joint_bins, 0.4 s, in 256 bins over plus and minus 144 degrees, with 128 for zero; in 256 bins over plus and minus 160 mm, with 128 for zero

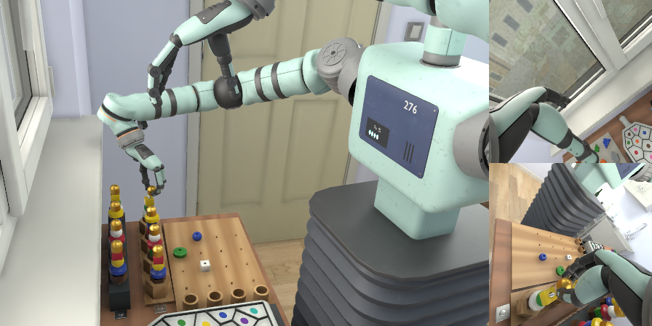R joints 44 54 -34 63 144 -127 -67, 454 -358 142, 0 0 -100, -53 85 0, 15, tips 13 26 104, 20 53 105, 5 53 105. L joints 125 57 -83 100 121 -98 101, 482 82 530, 0 0 -100, -100 0 0, 81, tips 13 10 103, 18 -89 104, 3 -90 105. Torso joints 312. Base. Camera 637 590 705, -36 -82 -45, -93 37 8

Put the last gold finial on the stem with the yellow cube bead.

131 126 126 122 131 121 124 1 128 125 129 128 129 128 128 129 128 128 128 128 128 128 128 128 255 128 128 128 128 128 128 128 128 128 128 128 128 128
